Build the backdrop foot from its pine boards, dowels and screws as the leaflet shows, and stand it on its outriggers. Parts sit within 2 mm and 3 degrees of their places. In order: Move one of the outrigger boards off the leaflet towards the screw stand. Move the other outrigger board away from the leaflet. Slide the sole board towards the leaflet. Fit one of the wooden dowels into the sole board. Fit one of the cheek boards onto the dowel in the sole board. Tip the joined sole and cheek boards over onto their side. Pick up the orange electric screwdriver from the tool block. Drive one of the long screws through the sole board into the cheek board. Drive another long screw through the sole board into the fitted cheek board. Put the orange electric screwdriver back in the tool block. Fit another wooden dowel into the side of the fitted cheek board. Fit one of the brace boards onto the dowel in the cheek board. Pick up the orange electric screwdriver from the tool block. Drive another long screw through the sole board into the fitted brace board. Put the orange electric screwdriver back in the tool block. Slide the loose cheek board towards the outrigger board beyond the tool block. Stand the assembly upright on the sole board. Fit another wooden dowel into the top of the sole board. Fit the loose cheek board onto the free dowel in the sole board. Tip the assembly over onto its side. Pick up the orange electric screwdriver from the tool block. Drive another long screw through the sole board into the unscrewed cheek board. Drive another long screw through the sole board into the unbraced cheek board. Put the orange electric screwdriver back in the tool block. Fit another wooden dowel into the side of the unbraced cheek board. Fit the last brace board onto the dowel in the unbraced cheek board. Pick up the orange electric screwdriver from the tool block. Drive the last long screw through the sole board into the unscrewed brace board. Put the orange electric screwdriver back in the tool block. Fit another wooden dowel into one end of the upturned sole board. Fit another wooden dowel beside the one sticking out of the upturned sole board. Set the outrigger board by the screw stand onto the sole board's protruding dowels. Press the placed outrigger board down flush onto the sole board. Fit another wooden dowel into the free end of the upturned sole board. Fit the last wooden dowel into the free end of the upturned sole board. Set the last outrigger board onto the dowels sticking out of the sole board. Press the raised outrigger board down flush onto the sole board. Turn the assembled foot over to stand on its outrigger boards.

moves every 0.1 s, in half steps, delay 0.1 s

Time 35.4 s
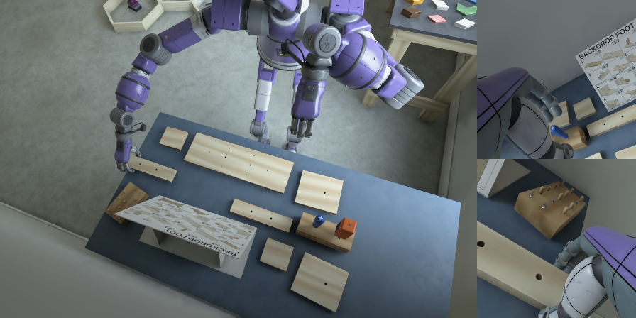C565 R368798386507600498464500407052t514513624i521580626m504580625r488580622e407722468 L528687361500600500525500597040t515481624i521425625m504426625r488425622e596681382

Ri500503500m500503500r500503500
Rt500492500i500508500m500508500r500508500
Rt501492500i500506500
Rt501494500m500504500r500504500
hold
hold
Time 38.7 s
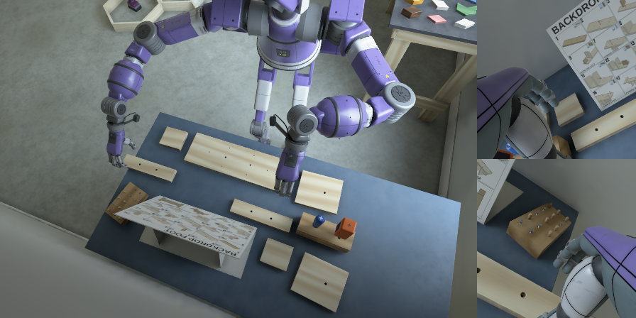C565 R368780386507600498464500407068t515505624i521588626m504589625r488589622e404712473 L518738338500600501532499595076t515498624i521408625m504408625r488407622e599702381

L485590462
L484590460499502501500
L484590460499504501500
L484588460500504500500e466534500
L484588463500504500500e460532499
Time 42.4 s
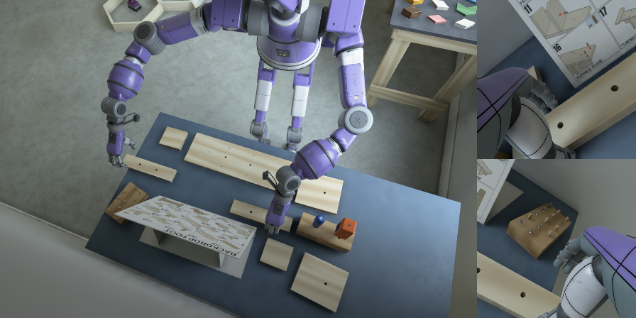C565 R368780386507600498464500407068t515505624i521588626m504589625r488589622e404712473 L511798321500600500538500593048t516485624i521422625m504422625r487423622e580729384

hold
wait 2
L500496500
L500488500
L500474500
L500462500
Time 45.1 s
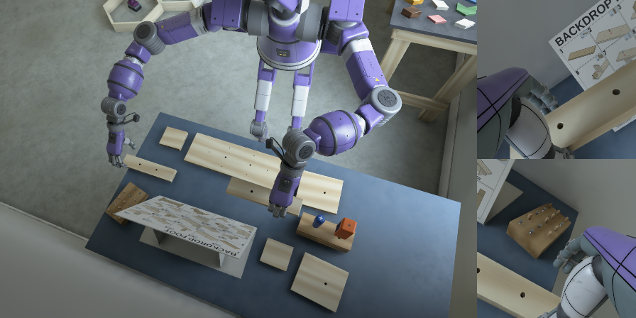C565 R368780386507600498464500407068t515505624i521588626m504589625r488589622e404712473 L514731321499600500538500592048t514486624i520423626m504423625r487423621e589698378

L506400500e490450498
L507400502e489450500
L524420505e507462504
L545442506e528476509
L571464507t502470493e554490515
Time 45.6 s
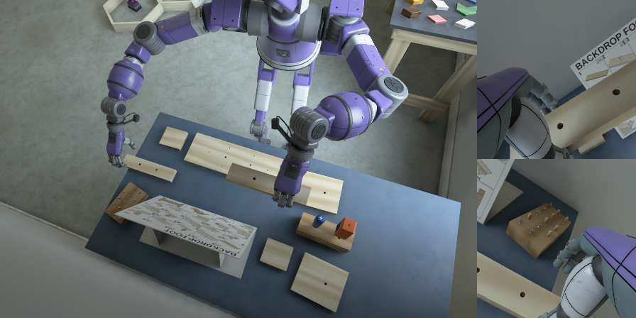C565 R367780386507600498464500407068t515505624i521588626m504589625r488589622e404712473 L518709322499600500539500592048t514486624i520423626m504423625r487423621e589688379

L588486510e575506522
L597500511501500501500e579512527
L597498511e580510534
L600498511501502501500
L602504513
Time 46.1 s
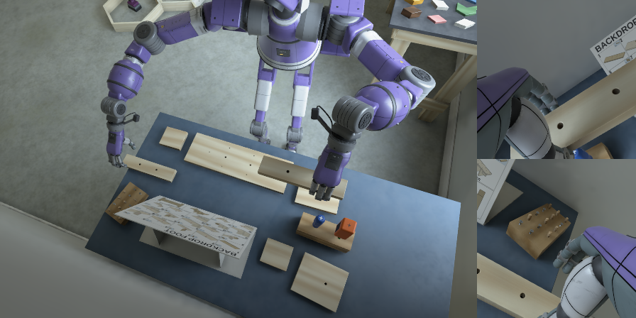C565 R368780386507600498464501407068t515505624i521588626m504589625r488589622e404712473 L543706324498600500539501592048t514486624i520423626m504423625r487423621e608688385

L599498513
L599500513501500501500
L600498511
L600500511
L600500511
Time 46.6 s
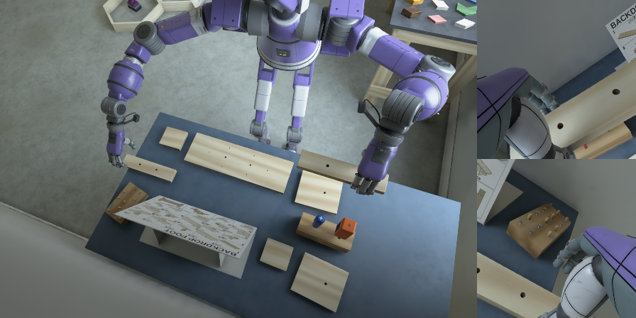C565 R368780386507600498464500407068t515505624i521588626m504589625r488589622e404712473 L571706328497600500539501592048t514486624i520423626m504423625r487423621e626692397

L599500513501500501500e545496549
L599498513501502501500
L599498513
L597500511
L602500510
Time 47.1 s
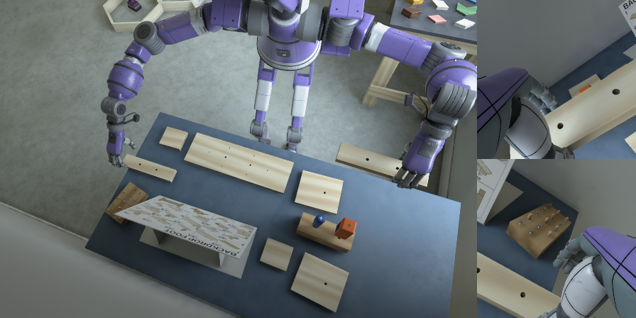C565 R368780386507600498464500407068t515505624i521588626m504589625r488589622e404712473 L601706331497600501540501592048t514486624i520423626m504423625r487423621e639692413

L599500513501500501500
L599498513
L599498513
L597500511500500500500
L597502511
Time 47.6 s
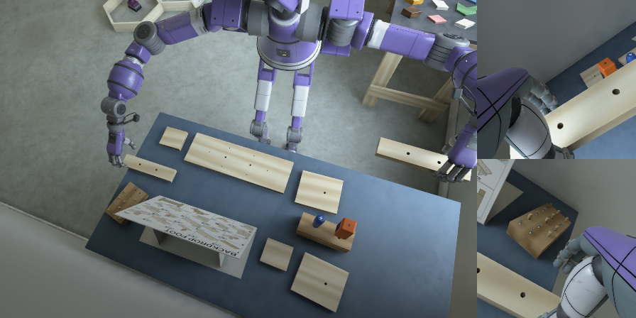C565 R368780386507600498464500407068t515505624i521588626m504589625r488589622e404712473 L629706334496600501540501591048t514486624i520423626m504423625r487423621e644693420

L595506511
L576524510500500500500
L554546506
L531572503
L514590503
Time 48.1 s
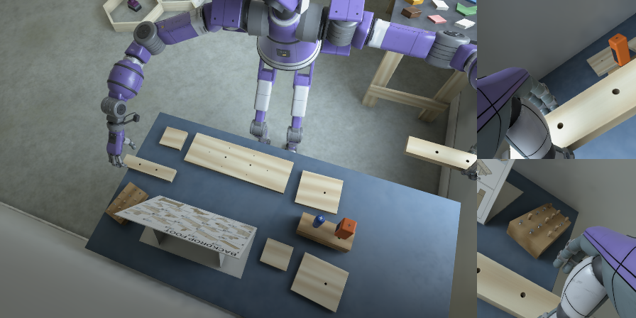C565 R368780386507600498464500407068t515505624i521588626m504589625r488589622e404712473 L647716336496600501541501591048t514486624i520423626m504423625r487423621e645694424

L504596501
L506600500
L506598500
L504600501
L504600501
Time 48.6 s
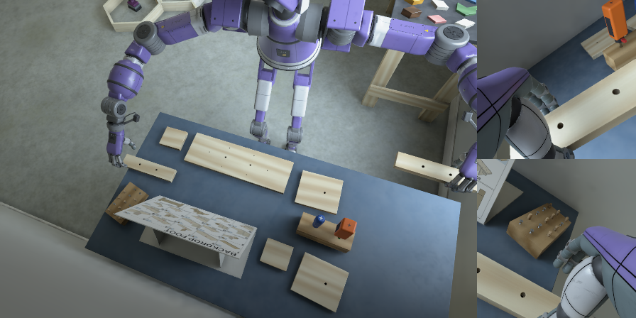C565 R368780386507600498464500407068t515505624i521588626m504589625r488589622e404712473 L649741337496600501541501591048t514486624i520423626m504423625r487423621e647696428

L506600500
L506598500t503470493
L506598500
L504600501501502501500
L506594500e483530469
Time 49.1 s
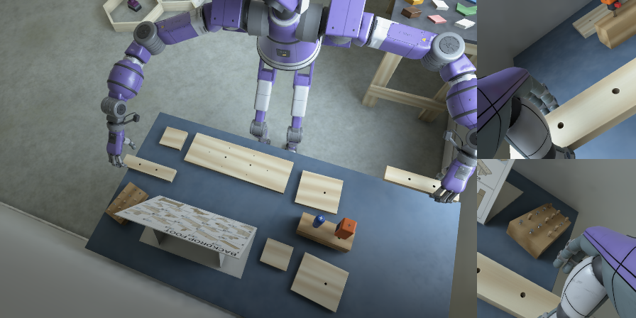C565 R368780386507600498464500407068t515505624i521588626m504589625r488589622e404712473 L650772337495600502541501591048t515486624i520423626m504423625r487423621e645702424

L506586500500500500500e482528473
L503574500
L500568503
L500554500
L500544500
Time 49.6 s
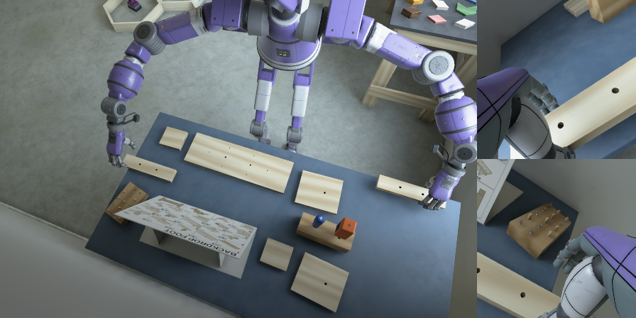C565 R368780386507600498464500407068t515505624i521588626m504589625r488589622e404712473 L651791337495600502541501591048t515486624i520423626m504423625r487423621e642710418

L500534500
L500522500
L500510500t500470493i500518496
L500504500
hold
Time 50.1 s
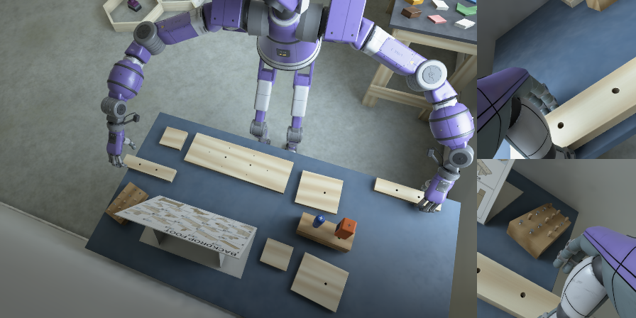C565 R368780386507600498464500407068t515505624i521588626m504589625r488589622e404712473 L651798337495600502541501591048t515486624i521423626m504423625r487423621e638716415

hold
Lt501477496i500513498m501507499r500503500
Lt500492500i500504500m500502500r500501500
Lt500501500i500499500m500499500r500499500
Lt500501500i500499500m500499500r500499500
L500500500t500501500i500498500m500498500r500498500
Lt500501500i500498500m500498500r500497500
Lt500505500i500495500m500495500r500494500
Lt500507500i500492500m500492500r500491500
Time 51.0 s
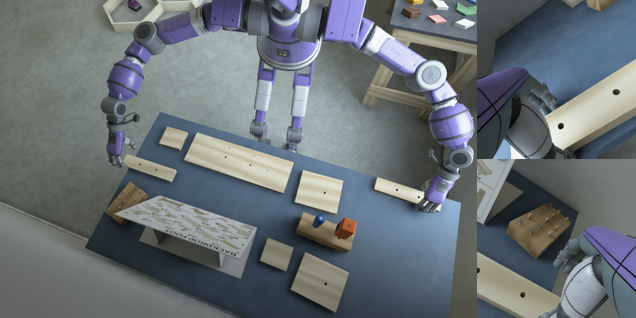C565 R368780386507600498464500407068t515505624i521588626m504589625r488589622e404712473 L651798337495600502541501591054t514489625i521420626m504420625r487420622e638716415

Lt500505500r500493500
hold
Lt501500500
Lt501499500
hold
L500494500
L500484500
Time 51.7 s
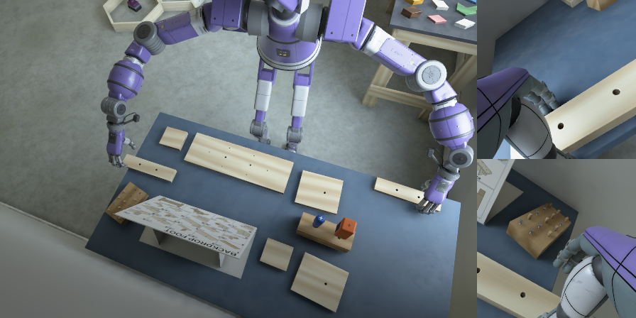C565 R368780386507600498464500407068t515505624i521588626m504589625r488589622e404712473 L651797337495600502541501591067t515494625i521412626m504413625r487412622e638715415

L500466500
L500450500
L500442500
L500440503
L499454501
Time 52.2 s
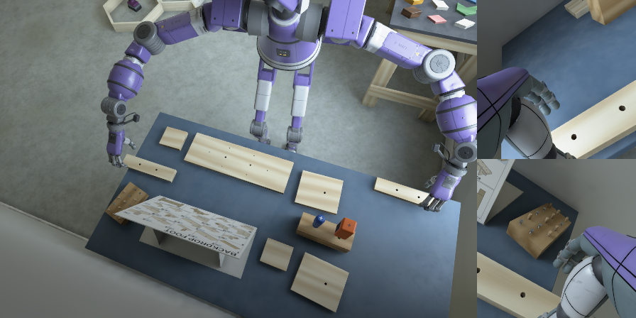C565 R368780386507600498464500407068t515505624i521588626m504589625r488589622e404712473 L651786337495600502541501591067t515494625i521412626m504412625r487412622e642709419

L500470500
L500488500
hold
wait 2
Lt504497500i500497499m500499500
Lt531480499i501482496m500489501r500496500
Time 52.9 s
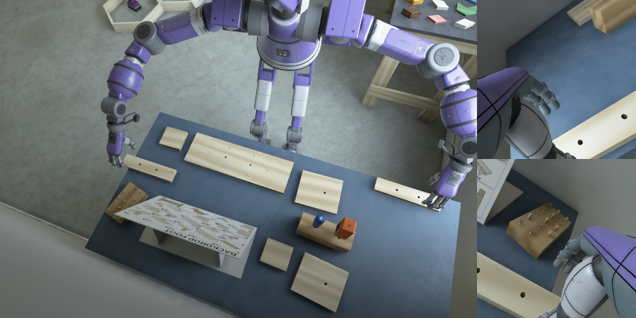C565 R368780386507600498464500407068t515505624i521588626m504589625r488589622e404712473 L651780337495600502541501591067t515494625i521412626m504412625r487412622e644705422

Lt552456486i503467490m500470499r499485499
Lt550434468i505458481m500448486r498465493
Lt517426455i504467480m501453481r496452479
Lt488442461m501471483r496462478
Lt480468479i501492493m501489491
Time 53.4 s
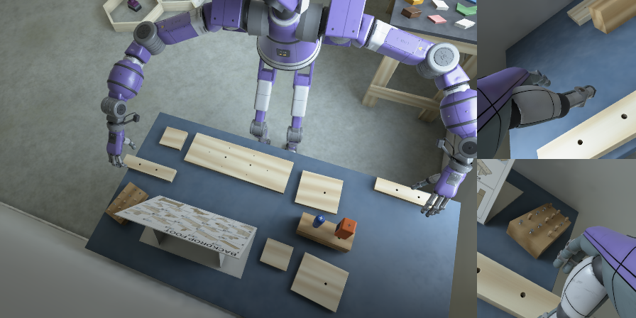C565 R368780386507600498464500407068t515505624i521588626m504589625r488589622e404712473 L651780337495600502541501591041t574417587i526365606m504357612r484368609e644705422

Lt491492495i499501501m500497498r499494494
Lt497506505i494519515m499522513r500507506
Lt495520512i490552526m499569516r502544521
Lt484534511i493578520m501597482r506588505
Lt473543502i497567507m503576455r507589465
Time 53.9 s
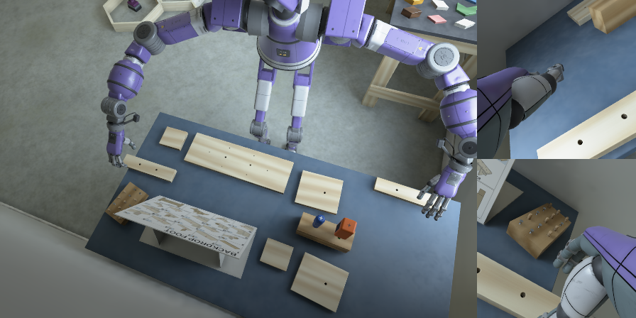C565 R368780386507600498464500407068t515505624i521588626m504589625r488589622e404712473 L651780337495600502541501591010t556406583i520382618m504380623r483371610e644705422

Lt471538493i501538498m502535458r505556450
Lt480525494i501512498m501507482r502516465
Lt490510497i500504499m500502493
Lt496504499i500505499m500500495r500500494
L493500501t498502499
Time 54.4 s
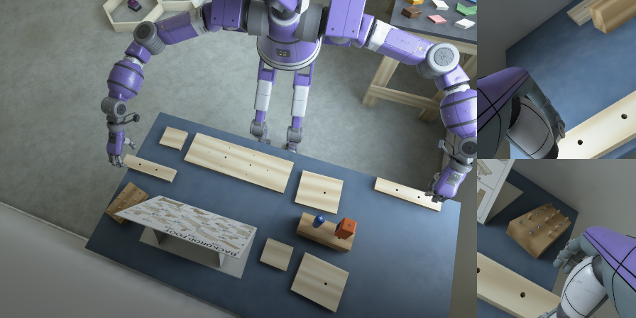C565 R368780386507600498464500407068t515505624i521588626m504589625r488589622e404712473 L651780337495600502541501591000t523454582i517448626m506457577r490460570e644705422

L477500505499502501500
L453500512497504500500i500501500
L428498517497506500500
L413498523497506503500
L403500527497506503500
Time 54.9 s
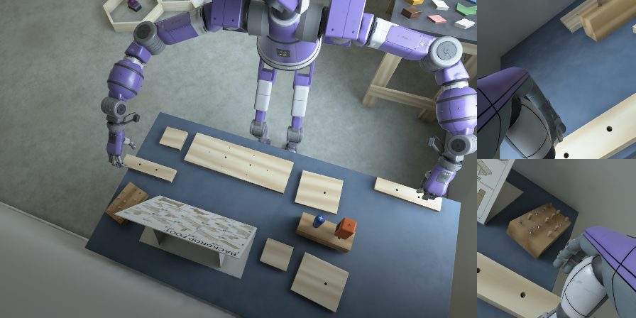C565 R368780386507600498464500407068t515505624i521588626m504589625r488589622e404712473 L639780340495600500544502590000t521456581i517452625m506456575r490460566e647701428

L403500527496508501500
L399500525496508501500
L402500526497508503500
L399500525497508503500
L402500526497508503500
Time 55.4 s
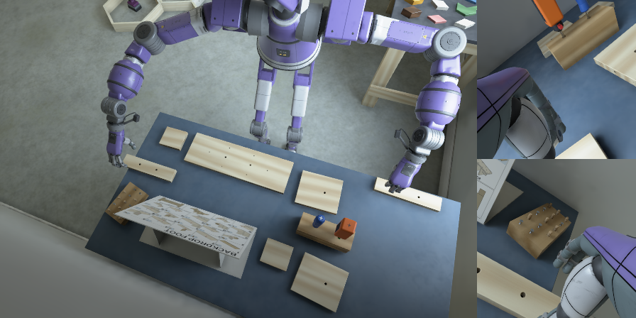C565 R368780386507600498464500407068t515505624i521588626m504589625r488589622e404712473 L612780347493600497550506586000t521456581i517452625m506456575r490460566e648699431

L401500527499508501500
L402500526497506500500
L399500525496506501500
L402500526497508503500
L403500524497508503500
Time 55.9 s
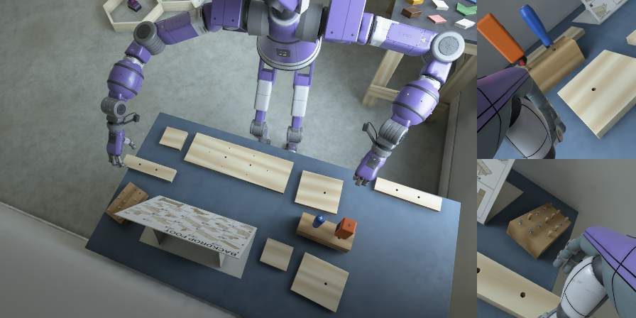C565 R368780386507600498464500407068t515505624i521588626m504589625r488589622e404712473 L587780354492600494555509583000t521456581i517452625m506456575r490460566e647701428

L402500525496506501500
L402500526496506501500e478534463
L402500526496508501500
L405500523496508501500
L405500526497508503500
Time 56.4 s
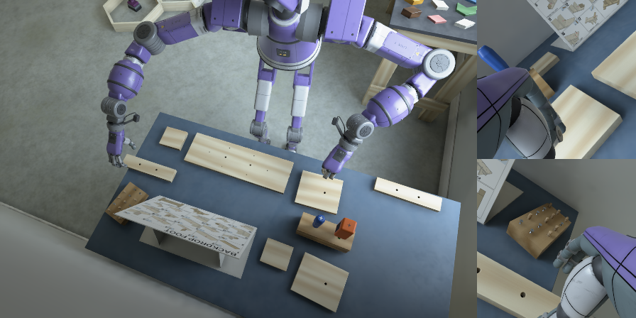C565 R368780386507600498464500407068t515505624i521588626m504589625r488589622e404712473 L560780361490599491561513578000t521456581i517452625m506456575r490460566e642711419

L403500527499508501500
L402500526497506500500e447554454
L403500524496506501500e441550454
L402500525496508501500e434550455
L401500527496508501500e427550459
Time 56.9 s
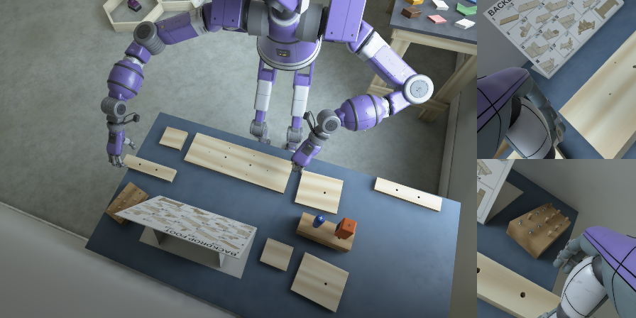C565 R368780386507600498464501407068t515505624i521588626m504589625r488589622e404712473 L530780369488599489566516573000t521456581i517452625m506456575r490460566e624728404

L402500525496508501500e421548465
L402500525496508501500e417544469
L405502526496508501500e416540473
L409502524496506501500e417534478
L420512522499506501500
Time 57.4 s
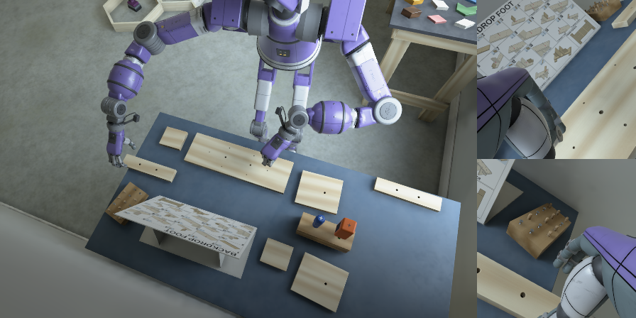C565 R368780386507600498464500407068t515505624i521588626m504589625r488589622e404712473 L506780375486598486571519568000t521456581i517452625m506456575r490460566e606737397

L447526515499504501500
L470532509
L489528503499502501500
L497520500
L503510500
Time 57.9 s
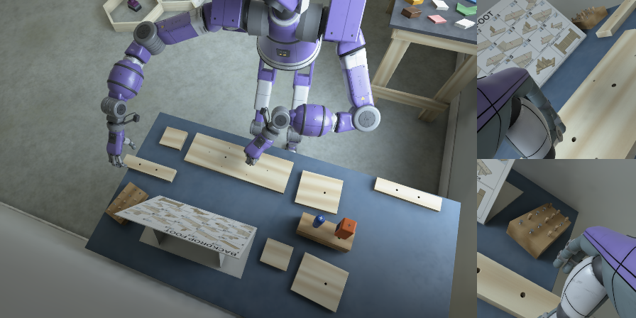C565 R368780386507600498464500407068t515505624i521588626m504589625r488589622e404712473 L492787379485598485573521565000t521456581i517452625m506456575r490460566e594745397

hold
L500500500
hold
L500502500
L499508499500498500500
L499518499
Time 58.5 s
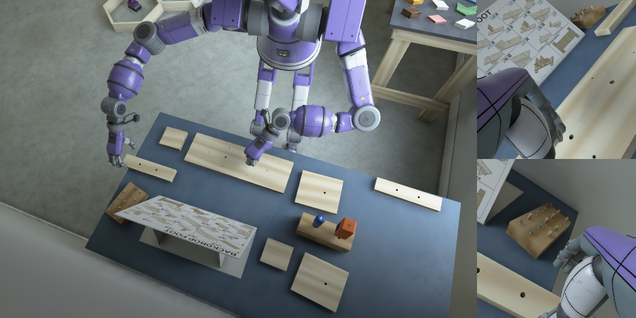C565 R368780386507600498464500407068t515505624i521588626m504589625r488589622e404712473 L493788379485598485573521565000t521456581i517452625m506456575r490460566e594745397

L499524499501498501500
L499526499
L499524499
L501518499
L500510500
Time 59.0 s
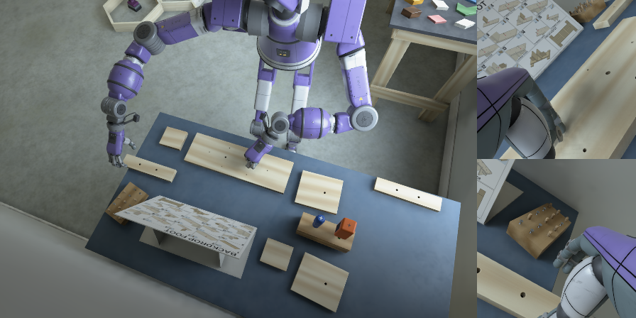C565 R368780386507600498464500407068t515505624i521588626m504589625r488589622e404712473 L492794378484598486572521566000t521456581i517452624m506456575r490460566e594748400

L503508500
L507508502i500501500
L503508503i500501500
L494506503i500501500e492500497
L494506500e492498494
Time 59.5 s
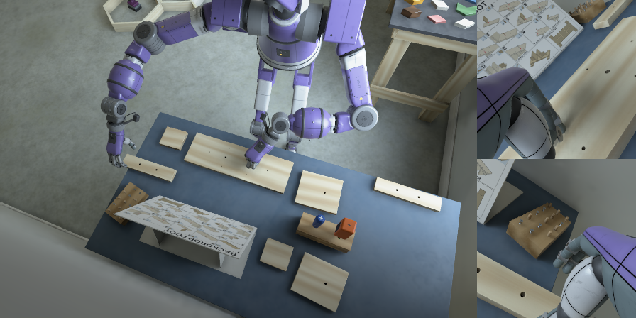C565 R368780386507600498464500407068t515505624i521588626m504589625r488589622e404712473 L492794378484598485572522566000t521456581i517453624m506456575r490460566e593748400

L501506496
L504506493i500498501
L499506493
L496506493
L496506493i499497501
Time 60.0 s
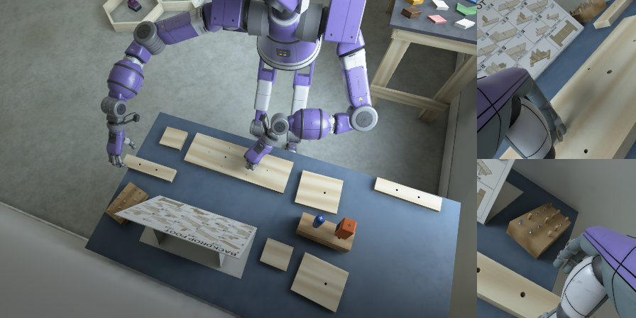C565 R368780386507600498464500407068t515505624i521588626m504589625r488589622e404712473 L491794377484598486572521566000t521456581i518455624m506456575r490460566e593747399

L497506489
L499506484
L499506482499498499500i499493502
L500504483
L500504486i498489504
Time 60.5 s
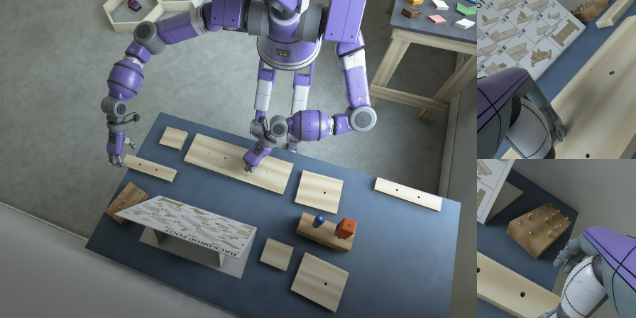C565 R368780386507600498464500407068t515505624i521588626m504589625r488589622e404712473 L490794375484598485572521566000t521456580i518459622m506456575r490460566e592747398

Li498488504
Li498488504
Li498488504
Li498491503
Li498490503
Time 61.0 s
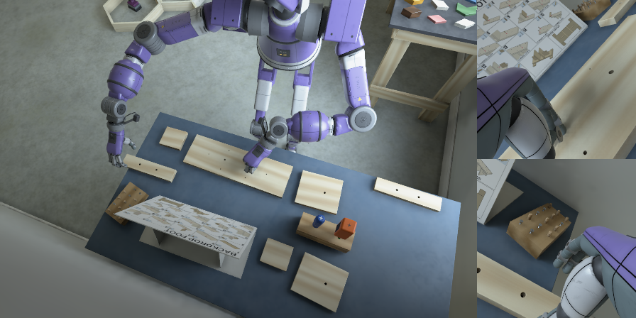C565 R368780386507600498464500407068t515505624i521588626m504589625r488589622e404712473 L491794374485598485572521566000t521456580i518454624m506456575r490460566e592747398

Li498490503
L497506489
L495506477
L489506457i498488503
L485506439e479482478
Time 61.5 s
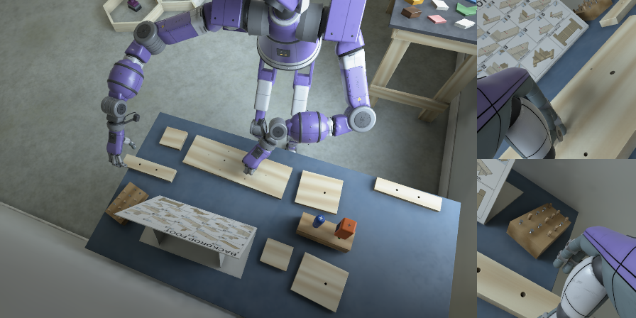C565 R368780386507600498464500407068t515505624i521588626m504589625r488589622e404712473 L490794372484598485572521566000t521456580i518456623m506456575r490460566e591746398

L483506430
L481506432i498487503
L487504443i498487503
L491504459
L496506476i498487503
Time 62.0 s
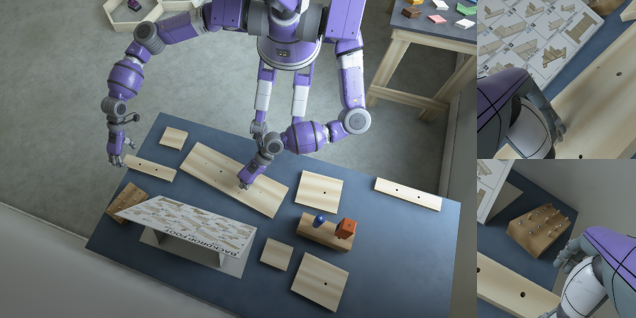C565 R368780386507600498464500407068t515505624i521588626m504589625r488589622e404712473 L485794356485598486572521566000t521456580i518454624m506456575r490460566e584742392

hold
Li497486503
Li497486503
hold
hold
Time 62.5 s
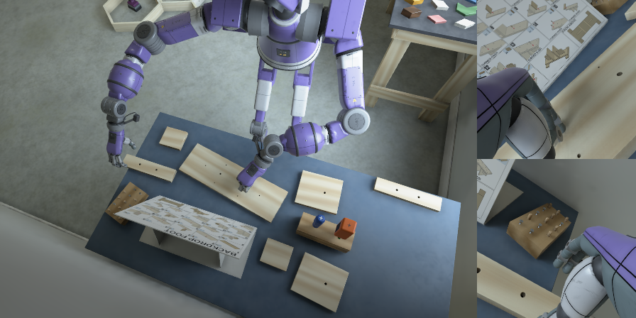C565 R368780386507600498464500407068t515505624i521588626m504589625r488589622e404712473 L485794355485598485572521566000t521456580i517451625m506456575r490460566e583742392

hold
L500506492
L497506486i498489503
L495506477
L493506473
L496506473i498490503
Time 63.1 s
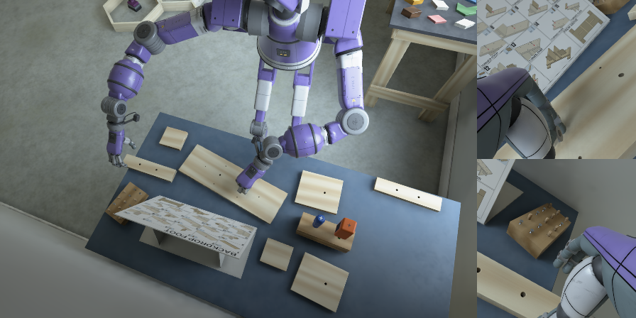C565 R368780386507600498464500407068t515505624i521588626m504589625r488589622e404712473 L483794352484598485572521566000t521456580i517453624m506456575r490460566e581741391

L499506479i498488503
L500506486
L500506492i498488503
hold
hold
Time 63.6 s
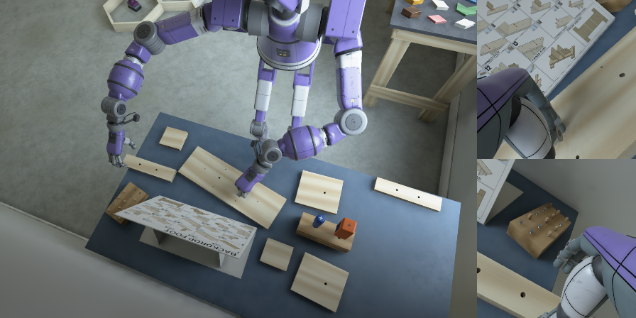C565 R368780386507600498464500407068t515505624i521588626m504589625r488589622e404712473 L483794349485598485572521566000t521456580i517451625m506456575r490460566e580740391

hold
L500492497
L500476497i498492502e504482490
L500452497
L500438500i501505499
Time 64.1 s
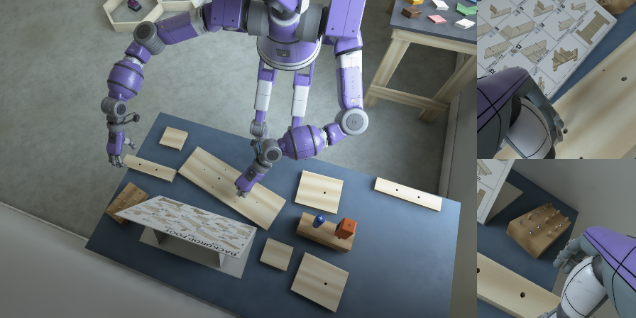C565 R367780385507600498464500407068t515505624i521588626m504589625r488589622e404712473 L483789349485598485572521566000t521456580i516442627m506456575r490460566e581737389

L500446500i501508498
L500462500i501508498
L500480500i501505499
hold
hold
